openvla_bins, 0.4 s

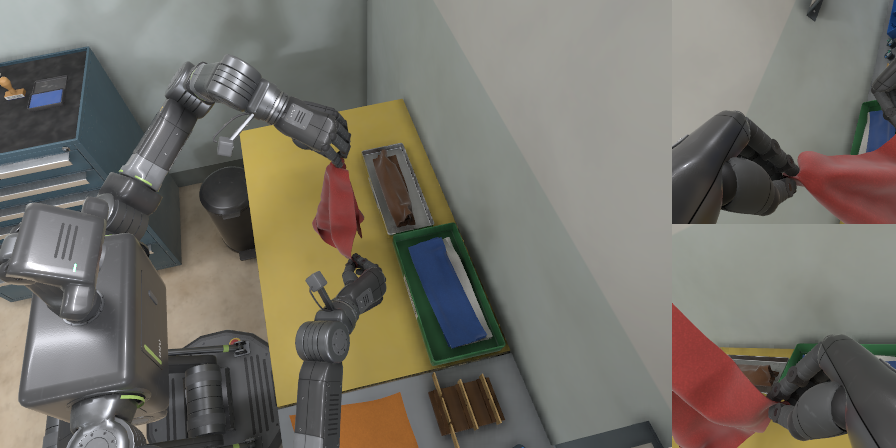R 43 78 905, -16 -39 91, 96 -28 5, 0, tips 15 39 125, 23 48 125, 4 47 125, -13 46 122, -28 49 109. L 1 -122 813, 48 34 81, -77 -29 57, 0, tips 12 -41 124, 22 -52 126, 4 -47 124, -12 -47 122, -28 -49 109. Base. Camera 1037, -6 -51 -86

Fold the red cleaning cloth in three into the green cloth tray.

139 144 106 97 145 127 0 128 128 128 128 128 128 128 128 128 128 128 128 128 128 128 137 136 133 113 100 98 0 128 128 128 128 128 128 128 128 128 128 128 128 128 128 128 128 128 128
